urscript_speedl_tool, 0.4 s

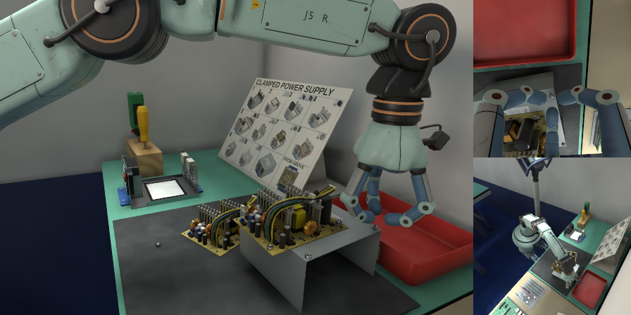R 212 229 405, 0 100 0, -19 0 -98, 18, tips 0 -17 132, 14 9 133, -15 9 133. Base. Camera 330, 0 31 95, 100 -1 0

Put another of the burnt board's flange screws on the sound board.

speedl(in_tool([-0.002, 0.001, 0.032, 0.00, 0.00, 0.00]), a=5)
rq_move(221)
set_thumb([0.000, 0.000, 0.000])
set_index([0.000, 0.000, 0.000])
set_middle([0.000, 0.000, 0.000])
set_base([0.000, 0.000, 0.000])
